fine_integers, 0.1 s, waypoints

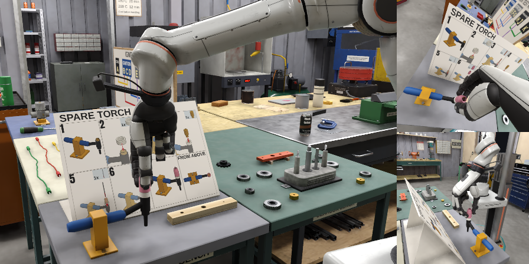R 405 516 143, -25 5 -97, 96 -11 -25, 19, tips 22 46 177, 34 85 178, 9 87 178, -14 61 80, -31 59 72. Base. Camera -367 674 459, 91 -34 -25, -35 -94 1
40462,51611,14291,-21917,-19413,2266,1855,2212,4577,17664,3402,8457,17789,920,8668,17776,-1396,6096,7976,-3111,5920,7227,0,0,0

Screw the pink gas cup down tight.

40418,51576,14300,-24011,-16422,2054,459,2206,5827,17334,3259,7799,17583,856,7991,17561,-1413,6130,7950,-3029,5875,7267,-1,-52,-1
